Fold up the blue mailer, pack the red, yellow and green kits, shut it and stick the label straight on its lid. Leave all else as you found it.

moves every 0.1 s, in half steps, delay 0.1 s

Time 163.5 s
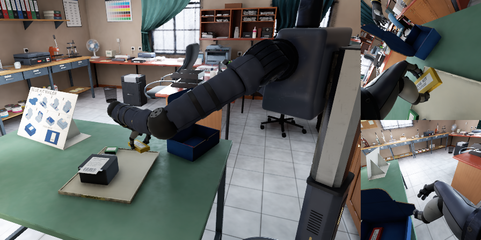C522 R536593579443574464447500585036t515522624i523572625m506572625r491540566l479539560e640598544 L455622489484598515425498434045t515486625i523426625m507426625r491460560l479460555e488566405

L602458474501494498500r500499497l500500498
L617480474500494500500
L619498490501492498500l500499498e516480439
L608504518501492498500r499499498
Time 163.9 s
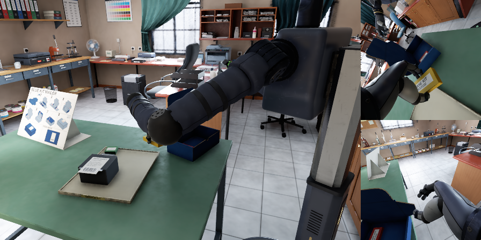C522 R536593579443574464447500585036t515522624i523572625m506572625r491540566l479539560e640598544 L478616484484598514429499429045t515486625i524426625m507426625r491459558l479460553e492561389

L592506553501492498500
L578506586500492500500
L570506606500492500500r500498499l500499499
L568506612501492498500
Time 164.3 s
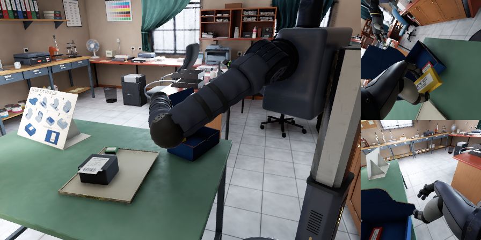C522 R536593579443574464447500585036t515522624i523572625m506572625r491540566l479539560e640598544 L496618500483598513433499425045t515486625i524426625m507426625r490458556l478459552e492569399

L567506609503492499500
L566506607502492501500
L562512601500492500500
L551526591
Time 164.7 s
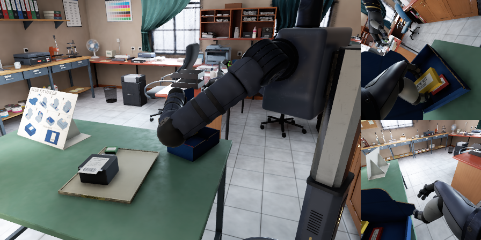C522 R536593579443574464447500585036t515522624i523572625m506572625r491540566l479539560e640598544 L510620523483598512438499422045t515486625i524426625m507426625r490457556l478458551e495579421

L538534572502498501500
L522534547
L512524523
L504512506
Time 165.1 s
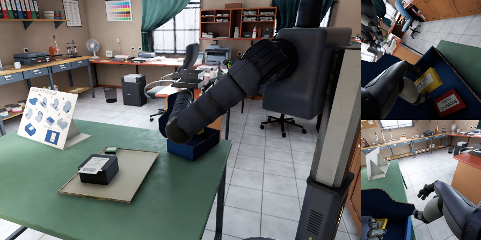C522 R536593579443574464447500585036t515522624i523572625m506572625r491540566l479539560e640598544 L516627534482598513439499421045t515486625i524426625m507426625r490457556l478458551e500583432

hold
hold
L500498500
L500508500
L501524498
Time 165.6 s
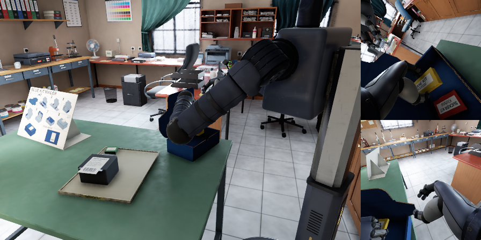C522 R536593579443574464447500585036t515522624i523572625m506572625r491540566l479539560e640598544 L516627534482598513439500421045t515486625i524426625m507426625r490457556l478458551e500584432

L502548496
L503568499
L503574499
L501566498
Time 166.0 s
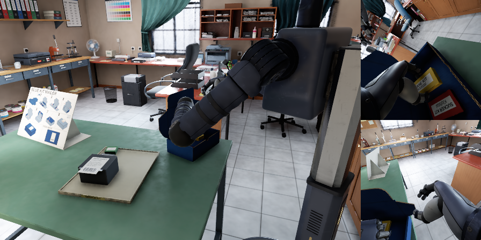C522 R536593579443574464447500585036t515522624i523572625m506572625r491540566l479539560e640598544 L516639534483598513439500421045t515486625i524426625m507426625r490457556l478458551e504587432

L501550498
L501530498
L500514500t500493499i500503499m500504499
L499508497t500499500i500499500m500500501
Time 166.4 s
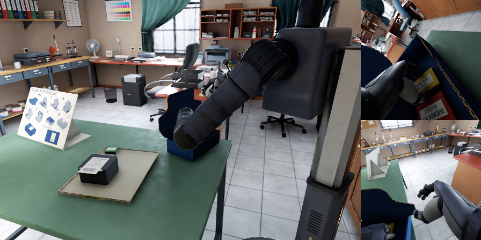C522 R536593579443574464447500585036t515522624i523572625m506572625r491540566l479539560e640598544 L516648534483598513439500421045t515487625i524427625m507427625r490457556l478458551e506589432

Lt500501500i500498500m500498500
L499508497t500502500i500496500m500497500
Lt500503500m500496500
L499508497497500501500i500496501
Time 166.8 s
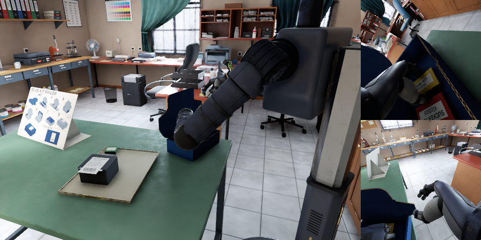C522 R536593579443574464447500585036t515522624i523572625m506572625r491540566l479539560e640598544 L516648534483598514439500421050t515489624i524425625m507424625r490457556l478458551e506589432

Li501496501
Li501496501
Lt500499500i501495501
Lt500498500
Li501494501
Li501494501
L500508500i501493501
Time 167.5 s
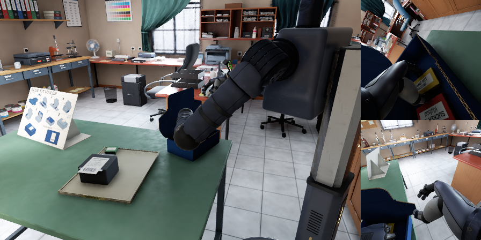C522 R536593579443574464447499585036t515522624i523572625m506572625r491540566l479539560e640598544 L516648534483598514439500421052t515489625i524424625m507421626r490457556l478458551e506589432

L500500500
L500484500i501493501
L501458498i501495500
L500426496t500499500i500500499m500498500r500502504l500501503
L496408480498494499500t500507500i499493499m500489500
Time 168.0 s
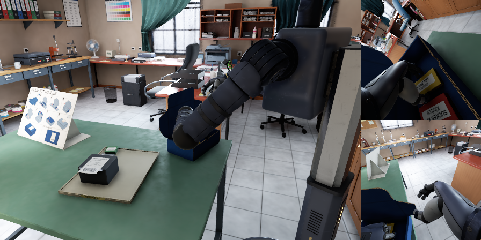C522 R536593579443574464447500585036t515522624i523572625m506572625r491540566l479539560e640598544 L516642534482598513439499421055t515489625i525417626m507421626r490457556l478458551e503587431

L488406464497484497500r500502507l501502506
L480420443497472492500
L467436423497456488500l500500503
L455456410497446483500r500500502l500500502
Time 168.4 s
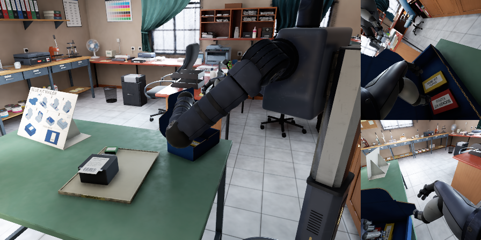C522 R536593579443574464447500585036t515522624i523572625m506572625r491540566l479539560e640598544 L513623524484598509451500413070t515495625i524411625m507411626r490460563l479461557e498583419

L444470405497442481500r500500502l500500502
L438482404497442481500r500500502
L433492406499442482500r500500502
L430496407502442481500
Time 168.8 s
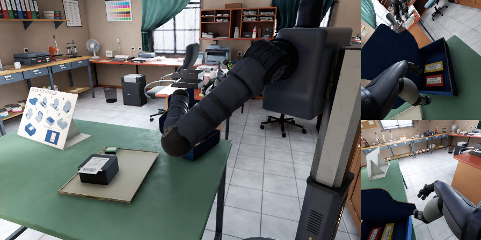C522 R536593579443574464447500585036t515522624i523572625m506572625r491540566l479539560e640598544 L501618504495600503492503400071t515496625i524411625m507411626r490460565l478461559e498577397

L428496406506442483500
L423496419507442485500
L416498442508442486500
L406500475511442485500
